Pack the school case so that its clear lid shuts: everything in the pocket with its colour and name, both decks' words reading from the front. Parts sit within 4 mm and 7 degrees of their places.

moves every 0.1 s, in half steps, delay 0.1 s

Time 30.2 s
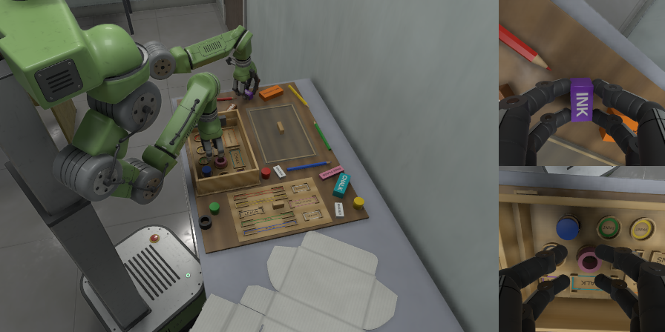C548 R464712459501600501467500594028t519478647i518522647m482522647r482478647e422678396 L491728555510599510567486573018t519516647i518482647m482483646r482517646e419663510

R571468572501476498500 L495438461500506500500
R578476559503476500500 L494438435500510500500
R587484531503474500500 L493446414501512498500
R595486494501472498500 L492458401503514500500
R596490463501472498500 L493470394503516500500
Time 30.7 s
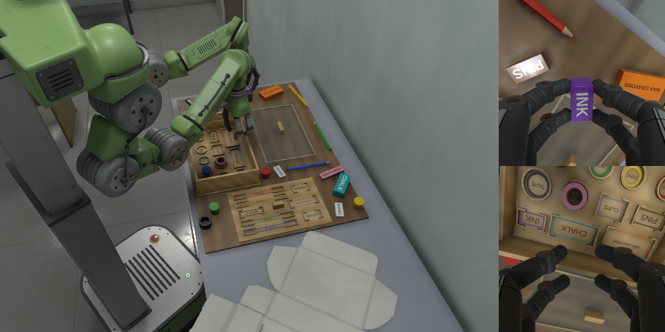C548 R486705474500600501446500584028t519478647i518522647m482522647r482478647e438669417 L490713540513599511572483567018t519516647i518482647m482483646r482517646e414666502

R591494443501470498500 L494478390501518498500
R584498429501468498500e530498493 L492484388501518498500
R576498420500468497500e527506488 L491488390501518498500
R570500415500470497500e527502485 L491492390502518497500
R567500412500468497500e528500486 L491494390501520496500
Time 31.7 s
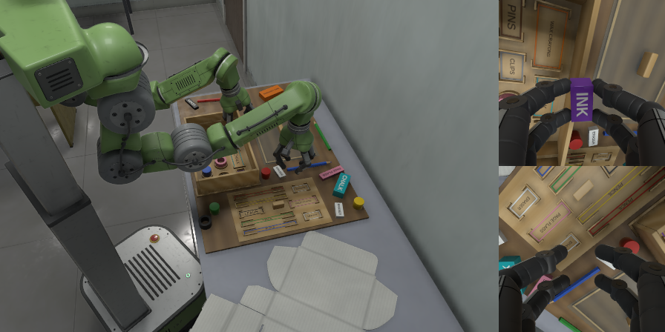C548 R527704433499600501409499541028t519478647i518522647m482522647r482478647e455664412 L487707481523597510589475538018t519516647i518482647m482483646r482517646e402675476

R564498413500472497500 L491500393500516497500
R564498413498474496500e550480478 L490512397500516497500
R564498413497476498500e552474474 L491530403500514497500
R564498413498476499500e556476472 L493548424500510497500e495514484
R564498413500478497500e557476468 L495560451500508497500e487526488
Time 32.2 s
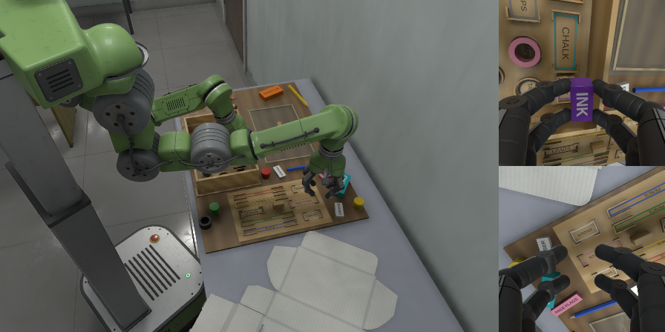C548 R547704406499600500401498515028t519478647i518522647m482522647r482478647e472657404 L486713452526596508593472525018t519516647i518482647m482483646r482517646e398679465

R562498419500482497500 L495560476
R553498427500486497500 L495544494498502499500
R541494443498490496500 L497522500498502499500
R526498462498494496500
R515498481500496497500
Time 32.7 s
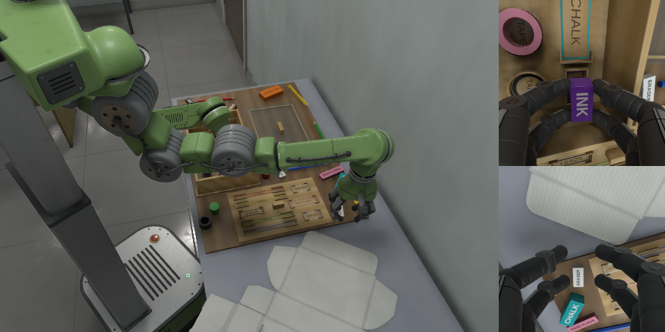C548 R560704390499600500400499503028t519478647i518522647m482522647r482478647e483652398 L486724449527596507593472522018t519516647i518482647m482483646r482517646e396683465

hold
hold
hold
hold
L499506502502500501500
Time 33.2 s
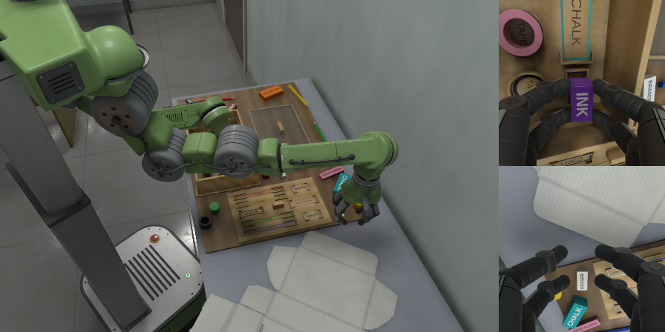C548 R561704388500600500400500502028t519478647i518522647m482522647r482478647e485651397 L486723449527596507593472522018t519516647i518482647m482483646r482517646e396683465

L499514504503500502500
L499516504
L499516502
L497514500
L497508500
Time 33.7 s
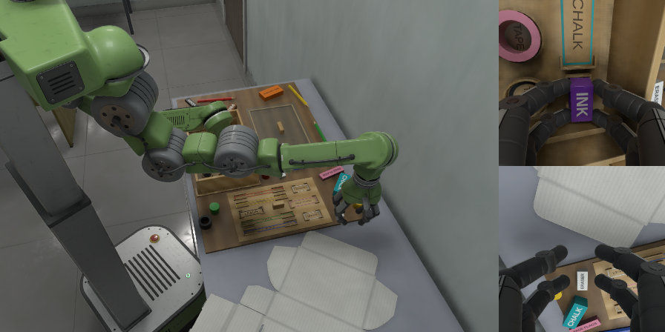C548 R561704388500600500400500502028t519478647i518522647m482522647r482478647e485651397 L486728450526596508594473522018t519516647i518482647m482483646r482517646e396684465

hold
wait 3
Rt500501500i500499500m500499500r500501500 Lt500494498i500509497m500508497r500493498
Lt499500500i500501500m500501500r500499500
Lt500501500i500499500m500499500r500501500
Lt500501500i500498500m500499500r500501500
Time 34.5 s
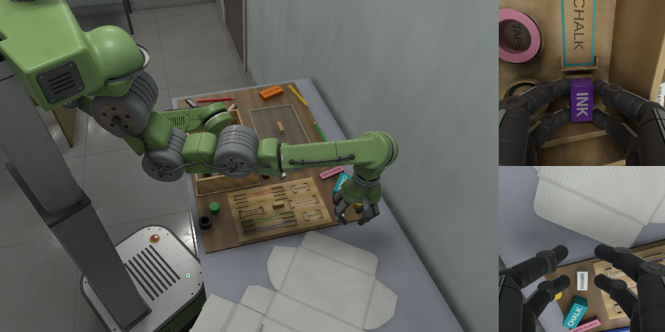C548 R561704388500600500400500502026t519479647i518521647m482521646r482479647e485651397 L486728450526596508594473522020t519517647i518481647m482482646r482518647e396684465

Lt500502500i500498500m500498500r500502500
Lt500502500i500498500m500498500r500503500
Lt500503500i500497500m500497500r500503500
Lt500503500i500498500m500498500
hold
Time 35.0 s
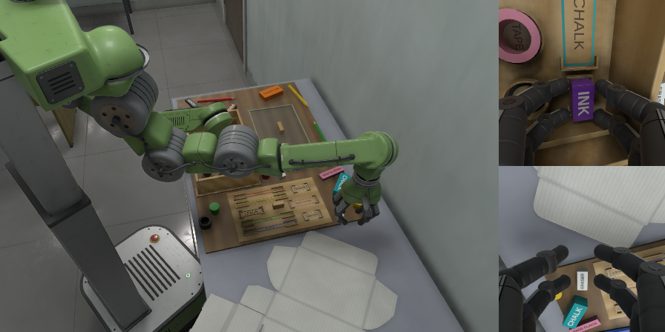C548 R561704388500600500400500502026t519479647i518521647m482521646r482479647e485651397 L486728450526596508594473522028t519521647i518477647m482478647r482522647e396684465

hold
R499498504 L498492499
R505498514 L498482499
R513496530 L495464504499498502500
R524496548 L490444513499496502500
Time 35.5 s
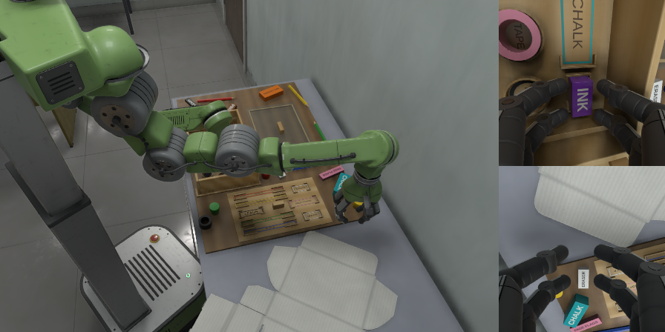C548 R562704390500600500400500502026t519479647i518521647m482521646r482479647e485651397 L486726450526596508594473522029t519523647i518477647m482478647r482522647e396684465

R533500565 L481434531499494504500
R541502579500500497500 L471434551498490506500t500500499i500501499
R544512584500500493500 L462444569497486508500
R541528581498500489500 L454456583498486509500
R530544566498500489500 L449466590497484510500
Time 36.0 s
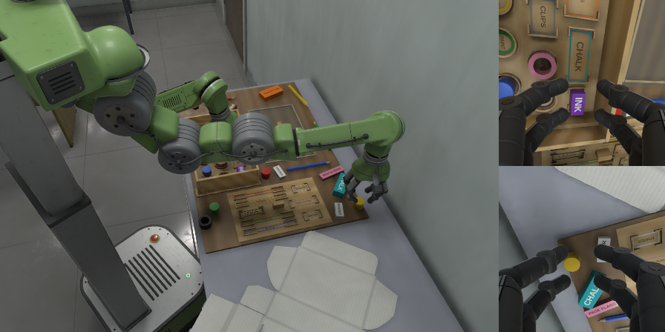C548 R573707409502600500400502502026t519479647i518521647m482521646r482479647e494649405 L479710462521597508592477531028t519522646i518478646m482478647r482522647e395679468

R520554543500500490500 L447476593497482510500
R509552522502500491500 L447484593497482510500
R501538508 L447488593496480512500
R499522502e497514500 L446492594496480512500e475470529
Re498504499 L446496597496482512500e475466526
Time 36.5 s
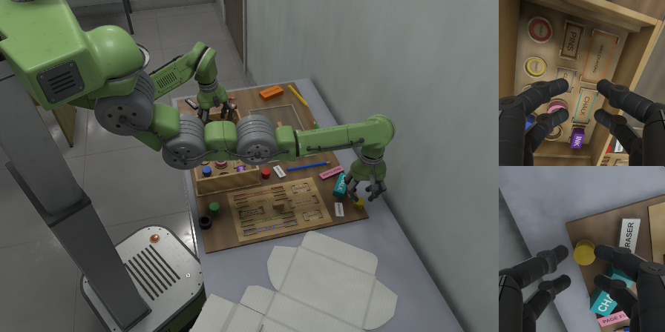C548 R578720418508600500400508502026t519479647i518521647m482521646r482479647e495656410 L464705489511599506587488548028t519523646i518478646m482478647r482522647e387673478

L446498597496482509500
R496500499 L447500596496482509500
L447500596496484509500
L446500594497484508500
L448500588496486505500
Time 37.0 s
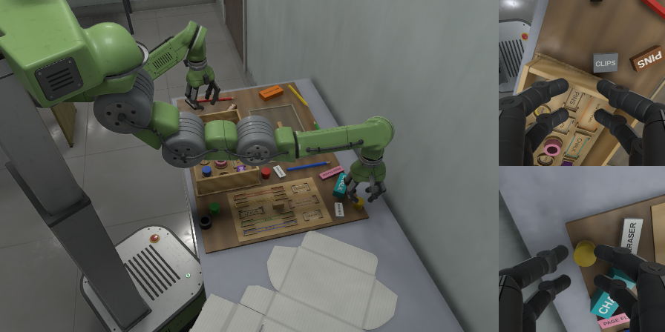C548 R578720418508600500400508502026t519479647i518521647m482521646r482479647e495656410 L450705515502600502579497561028t519523646i518478646m482478647r482522647e382668485

L455498579496490505500
L464498561499494504500
L475498539
L487500520
L494500508
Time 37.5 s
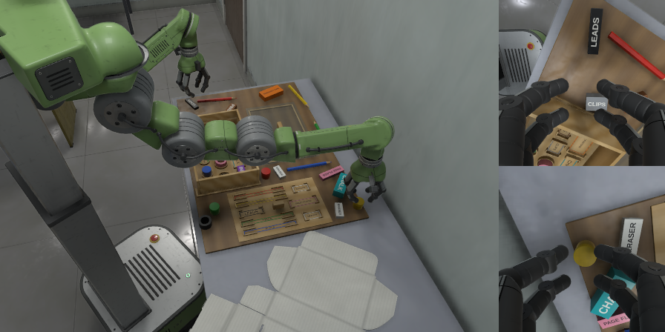C548 R578720418508600500400508502026t519479647i518521647m482521646r482479647e495656410 L443704529500600500576500565028t519523646i518478646m482478647r482522647e381666489

hold
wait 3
R494496501
hold
R497496500
hold
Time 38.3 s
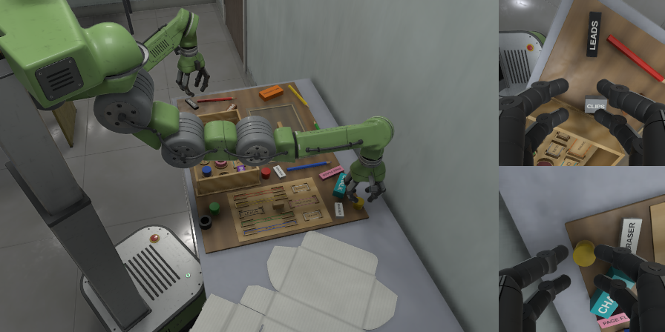C548 R578720418508600500400508502026t519479647i518521647m482521646r482479647e495656410 L442705530500600500576500565028t519523646i518478646m482478647r482522647e381666489

hold
R496510502
R495524504501500498500
R495532504
R497534500
R497526500
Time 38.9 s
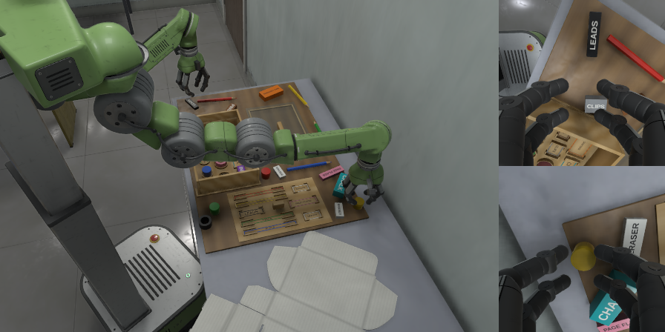C548 R577724418509600500400509502026t519479647i518521647m482521646r482479647e495658410 L442705530500600500576500565028t519523646i518478646m482478647r482522647e381666489

R497514500
R497504500
hold
R496498499
hold
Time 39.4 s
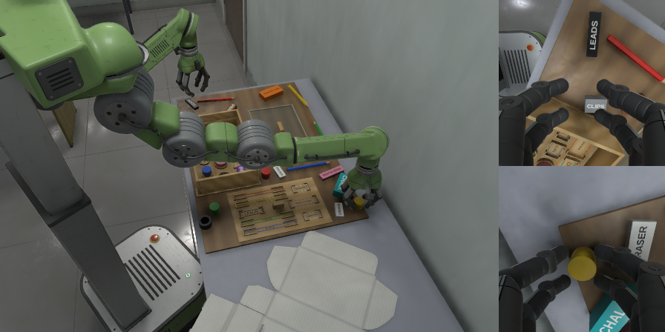C548 R578729418509600500400509502026t519479647i518521647m482521646r482479647e495660410 L442705530500600500576500565028t519523646i518478646m482478647r482522647e381666489

Rt500503500i500497500m500498500r500503500
Rt500505500i500495500m500495500r500505500
Rt500505500i500495500r500505500
Rt500505500i500495500m500495500r500505500
Rt500502499i500498499m500498499r500502499
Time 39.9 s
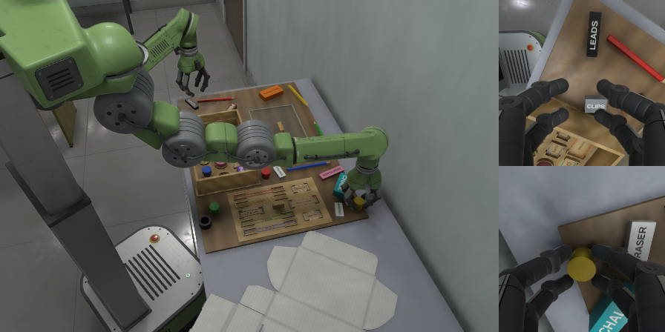C548 R577729418509600500400509502016t519484647i518516647m482517646r482484647e495660410 L442705530500600500576500565028t519523646i518478646m482478647r482522647e381666489

Rt500505498i500493497m500493497r500508497
R497496500t500501500i500499500m500499500r500501500
R497484500t500504499i500495499m500496499r500505499
R494470501500502500500t500506498i500491497m500492497r500509497
R484448508500506500500t500508497i500488495m500488496r500512495
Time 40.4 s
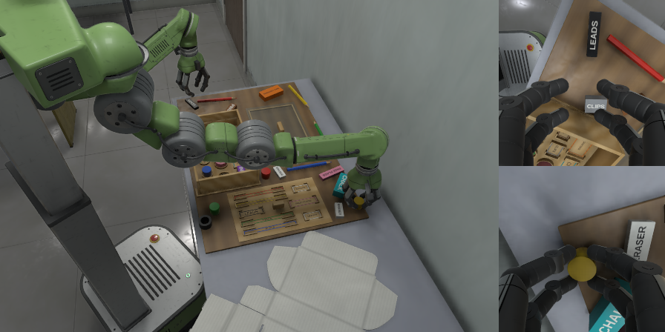C548 R578728418509600500400509502010t519487646i518513646m482513646r482487646e495659410 L442705530500600500576500565028t519523646i518478646m482478647r482522647e381666489

R467434517500510500500m500490496
R443432532500516500500r500509496
R422440543499520502500t500505498i500492497m500493497r500508497
R410454552500522503500m500494498r500507497
R405466556500526503500t499504498i500493497 L497498500
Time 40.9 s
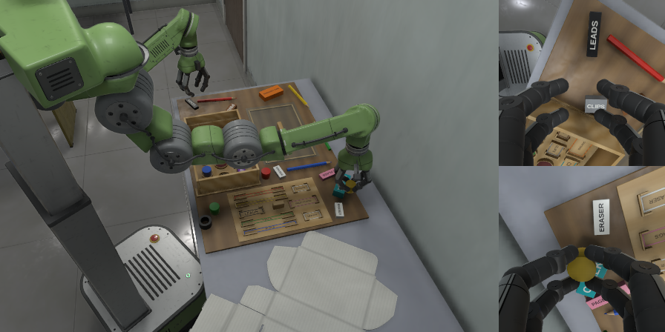C548 R567713425510600499401510513005t519489645i518511645m482510645r482490645e485662413 L442705530500600500576500565028t519523646i518478646m482478647r482522647e381666489

R402476556500528503500m500495498
R401482558500530503500i500494498r500506498
R401488558499532502500i500493498
R400492559499532502500t500505498i500492497m500493497r500508497
R400496559500532503500m500492497
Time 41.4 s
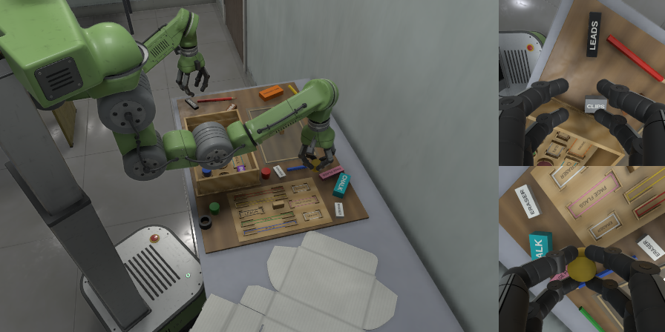C548 R539706441509599496409510541006t518489645i518511645m482511645r482489645e462668418 L442705530500600500576500565028t519523646i518478646m482478647r482522647e381666489

R399498556500534503500
R399498556500536503500m500493497r500507497
R401500558500536503500
R399500556500534503500
R398502555500534503500
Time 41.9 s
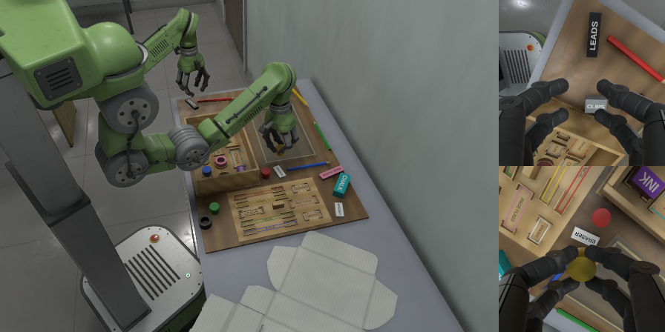C548 R515705455508600494425509565006t519489645i518511645m482511645r482490645e450671419 L442705530500600500576500565028t519523646i518478646m482478647r482522647e381666489

R396502551500534503500
R395504546500534503500
R391506540500532503500
R391508538502530501500t500504498i500493497m500494498
R391512535500528500500
